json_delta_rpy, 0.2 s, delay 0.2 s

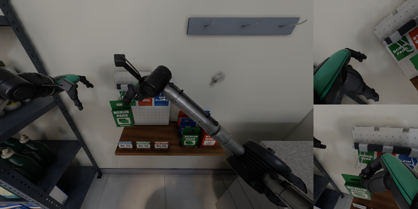R 559 128 287, 10 64 -76, 100 -6 7, 0, tips 15 39 124, 24 51 126, 4 51 125, -10 43 56, -22 42 51. L 574 302 304, 46 0 -89, -89 1 -46, 96, tips 15 9 124, 24 -102 125, 7 -102 125, -10 -40 66, -21 -39 60. Base. Head 0 22. Camera 175 1 516, 84 0 -54, 0 -100 0

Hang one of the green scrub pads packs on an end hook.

{"right": {"position": {"x": 0.7, "y": -0.1, "z": 0.5}, "grip": 0.01}}
